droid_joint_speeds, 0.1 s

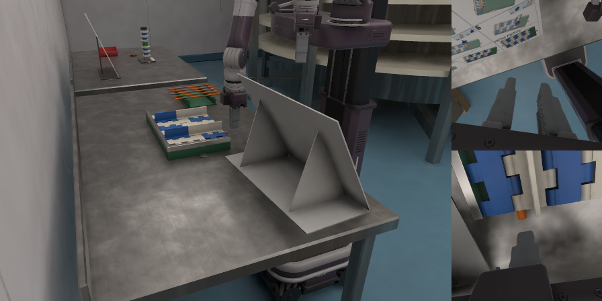R joints -40 66 25 64 0 25 40, 406 99 63, 0 0 -100, 0 -100 0, 0. L joints 19 14 4 148 2 15 130, 270 259 311, -1 -1 -100, -49 -87 1, 30. Torso joints 911. Base. Camera 856 1133 520, -34 -83 -44, -93 38 0

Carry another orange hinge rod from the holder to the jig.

[0.34, -0.68, 0.32, 0.69, -0.01, -0.36, -0.33, 0.84, -0.03, 0.01, -0.01, -0.01, -0.01, 0.01, 0.04, 0.68, -0.001, 0.000, 0.000, 0.00]
